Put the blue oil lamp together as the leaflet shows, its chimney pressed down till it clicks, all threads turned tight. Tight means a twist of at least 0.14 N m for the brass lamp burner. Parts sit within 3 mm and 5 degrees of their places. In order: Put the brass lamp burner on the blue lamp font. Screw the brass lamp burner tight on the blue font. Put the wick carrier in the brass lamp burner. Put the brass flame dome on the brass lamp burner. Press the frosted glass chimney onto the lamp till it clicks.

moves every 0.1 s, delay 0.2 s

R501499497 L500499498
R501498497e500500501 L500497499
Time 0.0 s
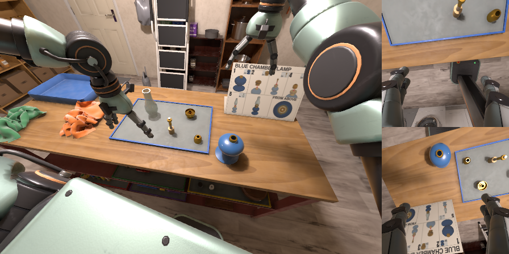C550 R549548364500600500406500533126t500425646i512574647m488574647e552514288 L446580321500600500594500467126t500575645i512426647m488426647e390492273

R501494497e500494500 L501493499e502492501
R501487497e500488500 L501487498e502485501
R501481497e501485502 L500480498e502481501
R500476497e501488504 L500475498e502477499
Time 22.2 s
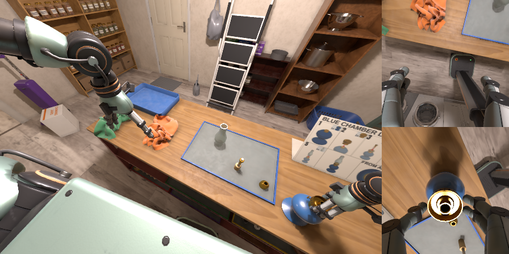C550 R623638275500600500418500443064t500458645i512540647m488540646e625583195 L446580321500600500594500467126t500575645i512426647m488426647e390492274

R500499499500449500500
R499499499500468500500
R499499499500489500500
hold
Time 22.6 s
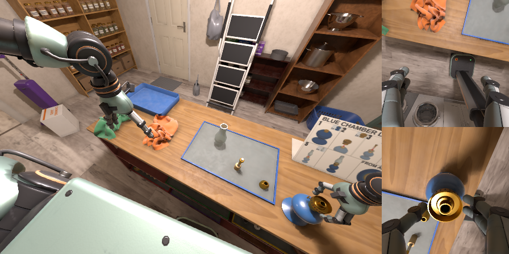C550 R623638274500600500490500400064t500458645i512540647m488540646e626582195 L446580321500600500594500467126t500575645i512426647m488426647e390492274

hold
R500499499t500504500i500496500m500496500
R500499499501501500500t500505500i500495500m500495500
R500499499501502500500t500505500i500495500
R499499499500503500500t500505500i500495500m500495500
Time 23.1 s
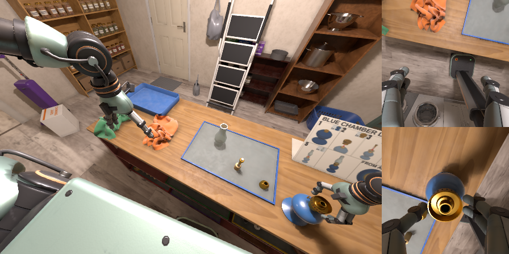C550 R623638274500600500495500400063t500459645i512539647m488539646e626582195 L446580321500600500594500467126t500575645i512426647m488426647e390492274

R499499499500509500500t500500501i500499500m500495500
R499500499500518500500t500499500m500495500
R499501500500533500500t500510499i500493499m500494499
R499501500500547500500t500521495i500485497m500487497
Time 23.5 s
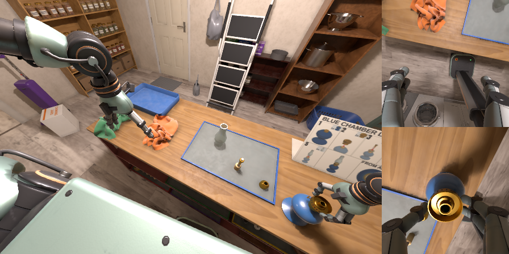C550 R623638274500600500487500401056t500462646i512535647m488535647e626581195 L446580321500600500594500467126t500575645i512426647m488426647e389492274

R499501500500553500500t500529492i500479495m500481495
R499501500500554500500t500527492i500479495
R499502500500554500500t500527492i500478495m500480496
R499502500500555500500
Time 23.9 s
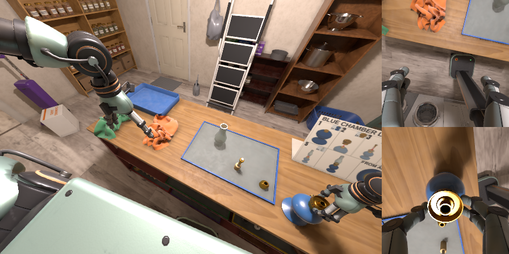C550 R623638275500600500431500428052t500464645i512534646m488533646e625583195 L446580321500600500594500467126t500575645i512426647m488426647e390492274

R499502500500555500500
R499502500500555500500
R499502501500555500500
R500502501500555500500
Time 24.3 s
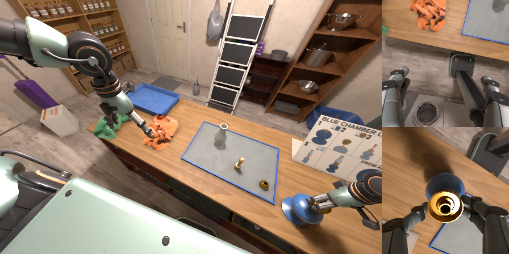C550 R623639275500600500400500491052t500465645i512534646m488533646e625585196 L446580321500600500594500467126t500575645i512426647m488426647e390492274

R500502500500554499500
R500502500500553499500
R500502501500554500500
R500502500500554500500
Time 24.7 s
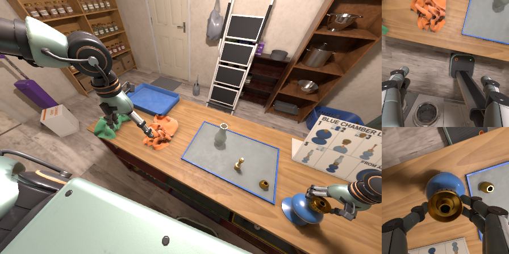C550 R624639275500600500433500574052t500464645i512534646m488533646e625585196 L446580321500600500594500467126t500575645i512426647m488426647e390492274

R501502500500555500500
R501502500500554500500
R500502500500555500500
R500502500500555500500
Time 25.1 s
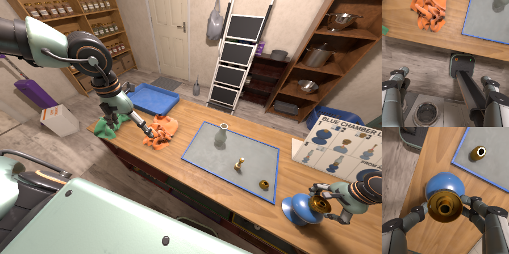C550 R624639275500600500509500600052t500464645i512533646m488532646e625584196 L446580321500600500594500467126t500575645i512426647m488426647e390492274

R501502500500555500500
R501502500500554500500
R500502499500554500500
R500502499500555500500
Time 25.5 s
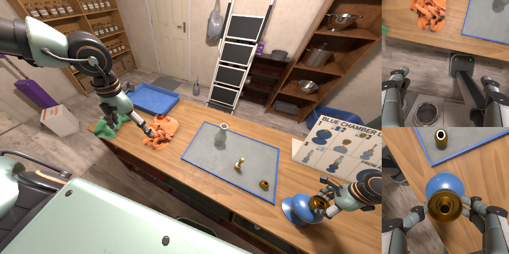C550 R624639275500600500580500560052t500464645i512533646m488532646e625584196 L446580321500600500594500467126t500575645i512426647m488426647e390492274

R501502500500553500500
R501502499500555500500
R500502499501554500500
R500502499500554500500
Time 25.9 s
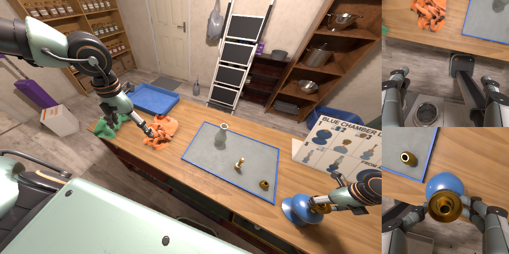C550 R624639274500600500599500483052t500464645i512533646m488532646e625584195 L446580321500600500594500467126t500575645i512426647m488426647e390492274

R500502500500554500500
R500502500500551500500
R500502499501531500500
hold
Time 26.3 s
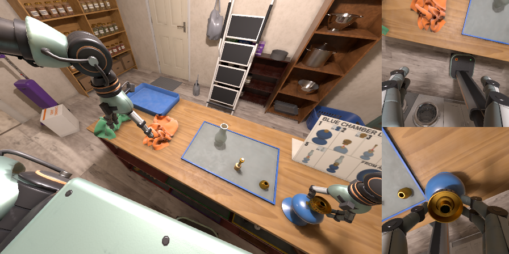C550 R624639274500600500563500422052t500464645i512533646m488533646e625584195 L446580321500600500594500467126t500575645i512426647m488426647e390492274

hold
R500502499500500500500
hold
hold
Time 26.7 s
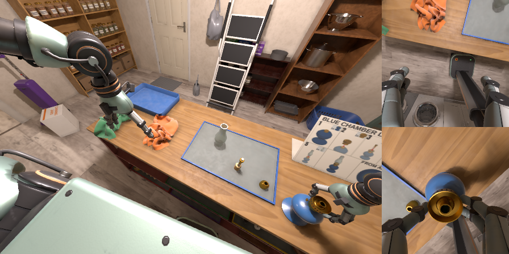C550 R623639274500600500529500404052t500464645i512534646m488533646e625583195 L446580321500600500594500467126t500575645i512426647m488426647e390492274

R500500499t500521495i500484497m500485497
R500498499500498501500t500507499i500494499m500495499
R500498499500493500500t500499500i500501500m500501500
R500498499501486500500t500498500i500502500m500502500
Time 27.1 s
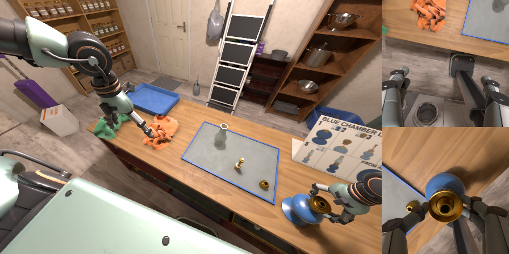C550 R623639274500600500529500404052t500464645i512534646m488533646e625583195 L446580321500600500594500467126t500575645i512426647m488426647e390492274

R500498499501470500500t500497500i500503500m500503500
R500498499500454500500t500497500i500504500m500504500
R500499499500446500500t500496500i500504500m500506500
R501499500500446500500m500504500
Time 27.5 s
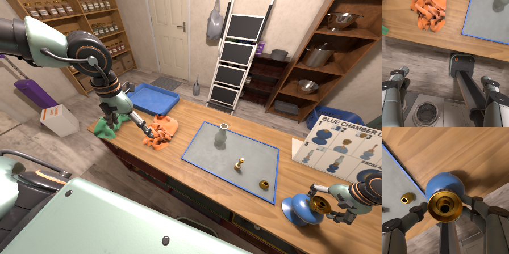C550 R623638274500600500560500420058t500461645i512536646m488536646e626581195 L446580321500600500594500467126t500575645i512426647m488426647e390492274

R501499500500445500500t500499500
R500499500500445500500i500501500
R499500499500445500500t500501500
R499499499500446500500
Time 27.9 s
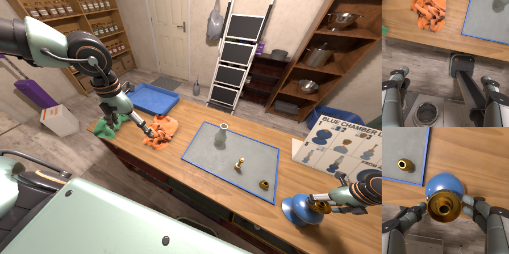C550 R624638274500600500599500490065t500458645i512539646m488540646e625582195 L446580321500600500594500467126t500575645i512426647m488426647e390492273

R500499499500445500500
R500499500500446500500
R499499500500445500500
R499499499500445500500
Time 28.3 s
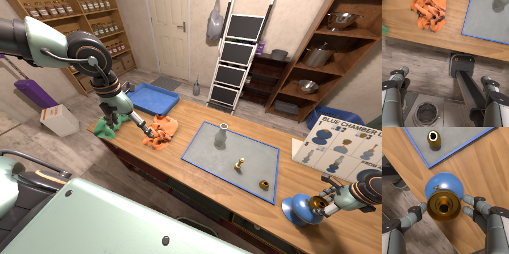C550 R624638275500600500575500566064t500458645i512540646m488540646e625583195 L446580321500600500594500467126t500575645i512426647m488426647e390492274

R499499499500446500500
R499499500500446500500
R499499500500446500500
R498500499500445500500
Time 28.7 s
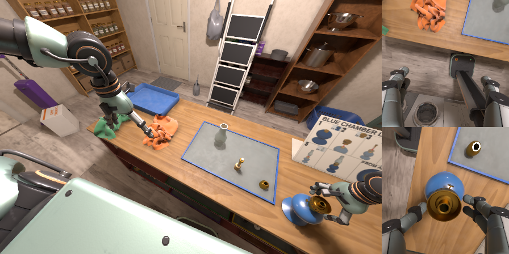C550 R624638275500600500502500600064t500458645i512540646m488540646e625584195 L446580321500600500594500467126t500575645i512426647m488426647e390492274

R498499499500446500500
R499499499500446500500
R499499499500445500500
R499499498500446500500
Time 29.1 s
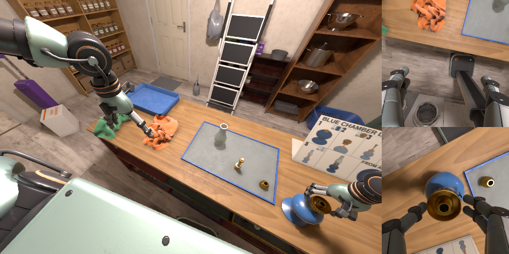C550 R623638275500600500427500568064t500458645i512540646m488540646e625584196 L446580321500600500594500467126t500575645i512426647m488426647e390492274

R499499498500445500500
R499499498500446500500
R499499498500446500500
R499499498500446500500
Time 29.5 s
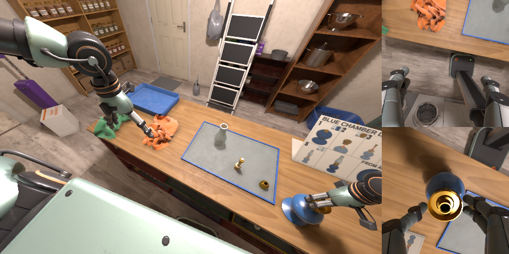C550 R623638275500600500400500492064t500458645i512540646m488540646e625584195 L446580321500600500594500467126t500575645i512426647m488426647e390492274

R499499499500446500500
R500499499500445500500
R500499498500445500500
R500499498500449500500
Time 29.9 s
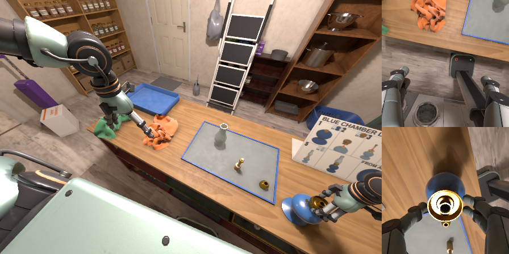C550 R623638275500600500439500421064t500458645i512540646m488540646e625583195 L446580321500600500594500467126t500575645i512426647m488426647e390492274

R500499499500469500500
hold
hold
hold
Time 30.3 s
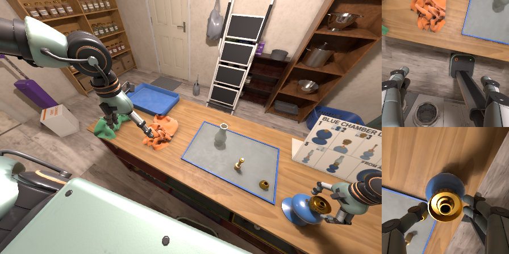C550 R623638274500600500494500400064t500458645i512540646m488540646e625583195 L446580321500600500594500467126t500575645i512426647m488426647e390492274

R499499498t500505500i500495500m500495500
hold
R499499499500501500500t500505500i500495500m500495500
R499499499500503500500t500499500i500495500m500495500
R499500499500509500500t500499500i500499500m500495500
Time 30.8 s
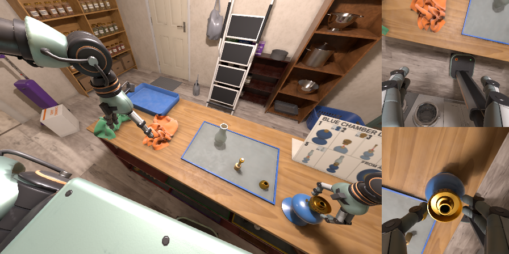C550 R623638274500600500493500400059t500461645i512537646m488537646e625582195 L446580321500600500594500467126t500575645i512426647m488426647e390492273

R499500499501518500500m500499500
R499500500501533500500t500511498i500494499m500495499
R499500500500547499500t500521496i500485497m500486497
R499501500500553500500t500528492i500479495m500480495
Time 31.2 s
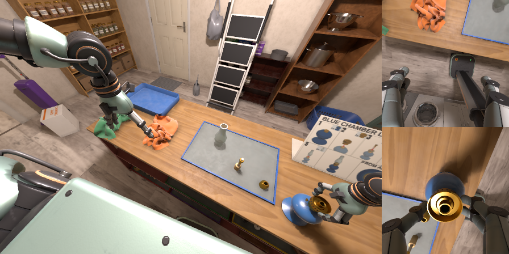C550 R623639274500600500479500402057t500460645i512535647m488534646e625582195 L446580321500600500594500467126t500575645i512426647m488426647e390492274

R499501500500553500500t500526493
R499502500500555500500t500527493i500478495m500479495
R499502500500555500500
R499502500500554500500
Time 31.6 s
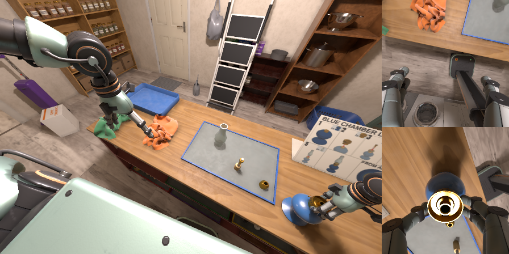C550 R623639275500600500417500444052t500464645i512534646m488533646e625584195 L446580321500600500594500467126t500575645i512426647m488426647e390492274

R499502500500554500500
R500502500500554500500
R500502500500554500500
R500502500501553500500
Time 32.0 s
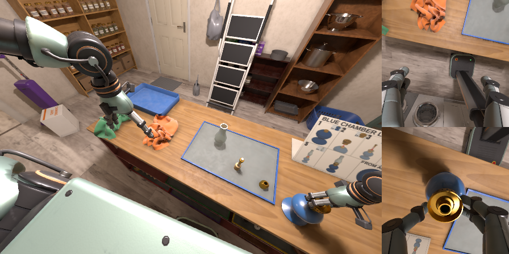C550 R623639275500600500403500523052t500464645i512533646m488533646e624586196 L446580321500600500594500467126t500575645i512426647m488426647e390492274

R500502500501553500500
R500502500500554500500
R500502500500555500500
R500502500500555500500
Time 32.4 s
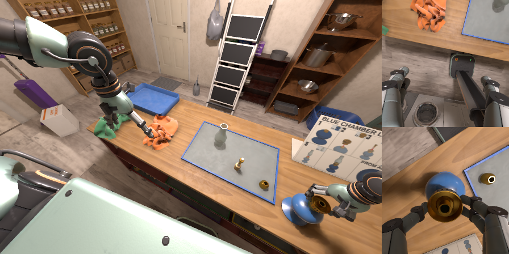C550 R624639275500600500449500586052t500464645i512533646m488532646e625585196 L446580321500600500594500467126t500575645i512426647m488426647e390492274

R500502500500554500500
R500502500501554500500
R500502500501553500500
R500502500500555500500
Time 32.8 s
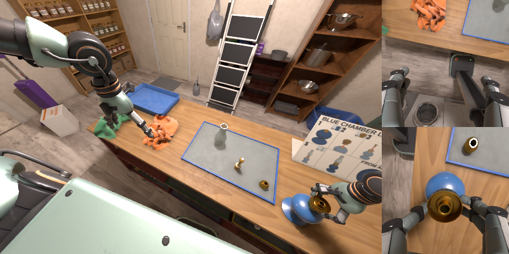C550 R624639275500600499531501595052t500463645i512533646m488532646e624586196 L446580321500600500594500467126t500575645i512426647m488426647e390492274

R500502500500555500500
R500502500501555500500
R500502499501554500500
R500502499500555500500
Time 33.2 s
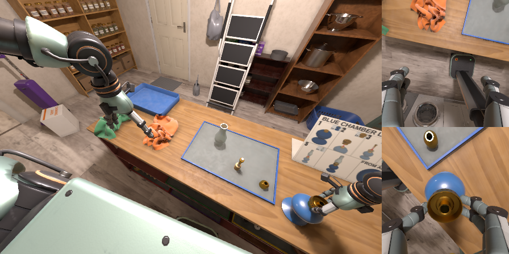C550 R624639275500600499591500542052t500463645i512533646m488532646e625585196 L446580321500600500594500467126t500575645i512426647m488426647e390492274

R500502500500554500500
R500502500500555500500
R500502500500555500500
R500502500500554500500
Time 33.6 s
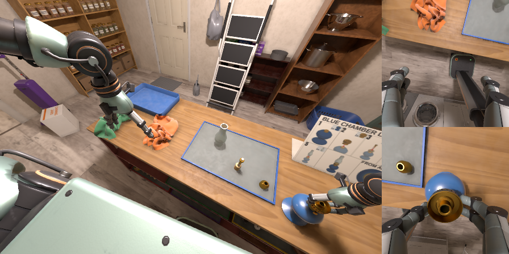C550 R624639274500600500593500463052t500463645i512533646m488532646e625583195 L446580321500600500594500467126t500575645i512426647m488426647e390492274

R500502500500550500500
R500502500500532500500
R500502499500511500500
hold
